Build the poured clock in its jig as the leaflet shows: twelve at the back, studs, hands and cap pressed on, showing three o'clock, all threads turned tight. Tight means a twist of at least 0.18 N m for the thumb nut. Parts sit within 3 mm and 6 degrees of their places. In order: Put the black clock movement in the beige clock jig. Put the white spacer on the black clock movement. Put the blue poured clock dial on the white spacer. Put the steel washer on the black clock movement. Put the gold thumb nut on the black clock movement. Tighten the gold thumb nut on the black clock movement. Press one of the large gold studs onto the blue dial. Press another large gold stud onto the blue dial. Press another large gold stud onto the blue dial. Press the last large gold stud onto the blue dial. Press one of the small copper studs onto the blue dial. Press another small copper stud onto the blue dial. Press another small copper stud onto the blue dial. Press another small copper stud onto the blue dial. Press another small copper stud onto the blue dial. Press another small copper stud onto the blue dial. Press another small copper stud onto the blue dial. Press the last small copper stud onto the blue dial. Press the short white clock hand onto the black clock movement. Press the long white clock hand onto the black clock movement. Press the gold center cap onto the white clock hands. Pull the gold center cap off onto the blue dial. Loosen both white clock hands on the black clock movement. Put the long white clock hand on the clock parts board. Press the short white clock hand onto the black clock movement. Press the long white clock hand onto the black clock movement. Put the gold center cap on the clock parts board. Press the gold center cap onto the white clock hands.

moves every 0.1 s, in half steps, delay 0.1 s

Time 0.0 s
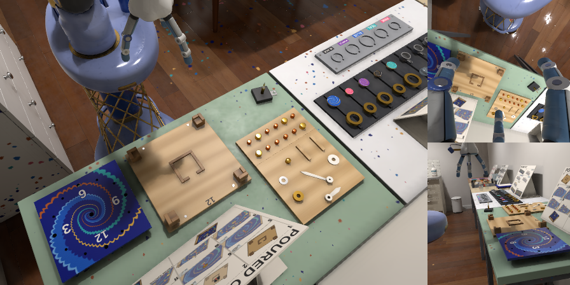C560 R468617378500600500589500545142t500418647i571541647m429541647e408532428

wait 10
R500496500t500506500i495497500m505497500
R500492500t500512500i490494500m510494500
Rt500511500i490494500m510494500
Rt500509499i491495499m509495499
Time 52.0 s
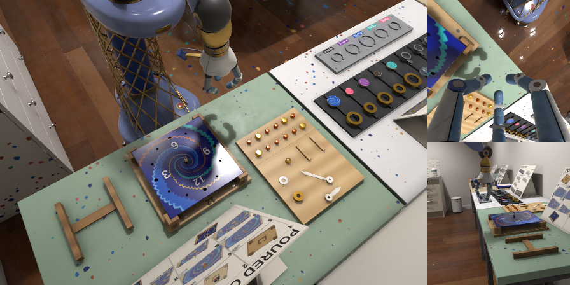C560 R504653380507599512558486580030t500477647i520511647m480511647e457546425

R503486470480468509500
R502490480487480506500
R501496491495492504500
hold
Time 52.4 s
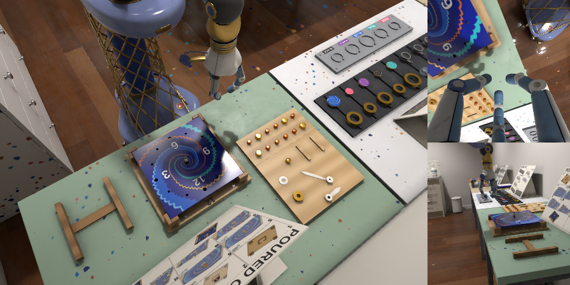C560 R505651374500600501540499592030t500477647i520511647m480511647e460546427

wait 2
Rt500499500i501501500m499501500
Rt500489504i510506504m490506504
Rt500472505i528516505m473516505
Rt500454502i542524502m458524502
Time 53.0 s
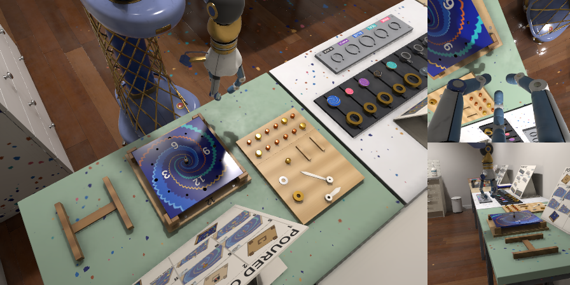C560 R505651374500600500540500592035t500474648i522513647m478513647e460546427

Rt500456497i541524496m459524496
Rt500470495i528516494
Rt500483496m486508496
hold
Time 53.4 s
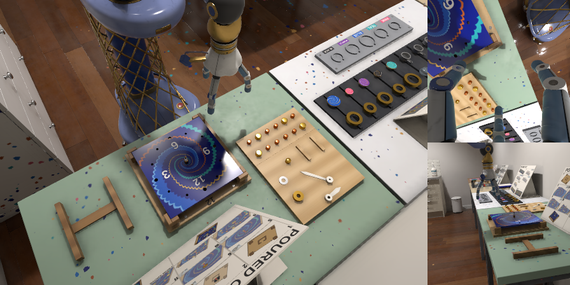C560 R505651374500600500540500592135t500425649i566538648m434538648e460546427

R500498500t500496499
Rt500500499
Rt500506500i496498500m504498500
R500496500t500511500i491495500m508495500
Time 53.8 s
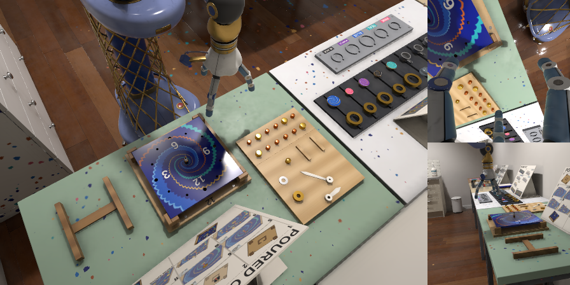C560 R505651374500600500540500592142t500417647i571541646m429541647e460546427

R500492500t500513500i489494500m510494499
Rt500510500i490494500m509495499
Rt500507500i490494500m509495500
Rt500505500i490494500m510494500
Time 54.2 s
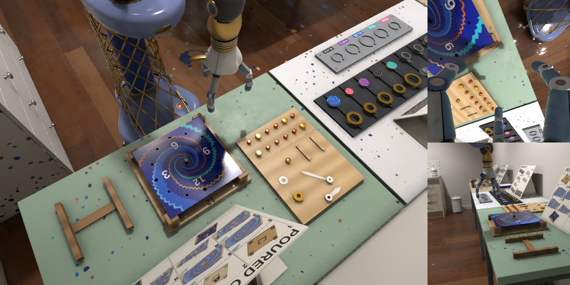C560 R505650374500600500540500592122t500431647i560535647m440535647e460546427

Rt500505500i490494500m510494500
Rt500506500i490494500m510494500
Rt500507500i490494500m510494500
Rt500508500i490494499m510494500
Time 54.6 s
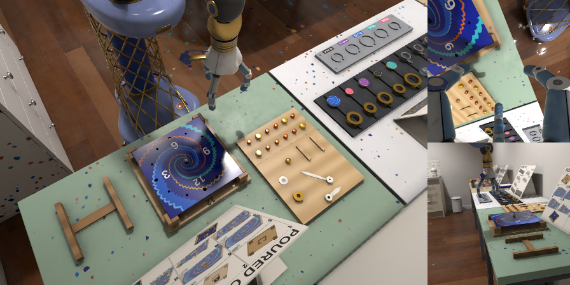C560 R505650374500600500540500592100t500438647i548528647m451528647e460546427

Rt500508500i490494495m510494497
Rt500509500i490494491m510494493 B504500500
Rt500509499i489494487m510494489 B510501500
Rt500509499i489494490m511494488 B516502500
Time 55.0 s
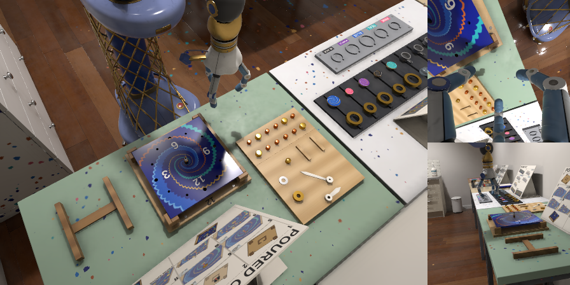C560 R505649373500600500540500592074t500448647i535520642m463521644e460546427

Rt500511493i490494494m510494492 B521502500
Rt500512490i496498498m508495496 B526502500
Rt500513488i496498500m503498499 B531502500
Rt500511492i498499500m503499500 B534502500
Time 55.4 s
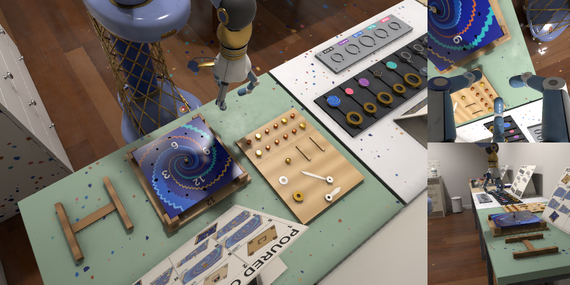C560 R511650366500600500540500592047t500461641i524514632m475514633e466546420

Rt500509496 B537502500
Rt500505500i498499499m502499499 B540503500
Ri489494494m511494494 B543503500
Rt500496500i500500501m500499500 B542503500
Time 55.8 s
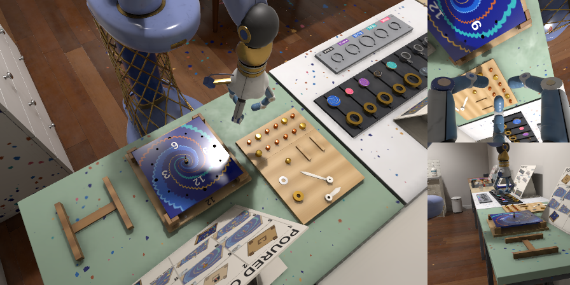C560 R519650355500600500540500592036t500473633i522513633m478513633e476546407

Rt500501499i502501501m498501501 B542503500
B542503500
R500500500 B541503500
B538503500
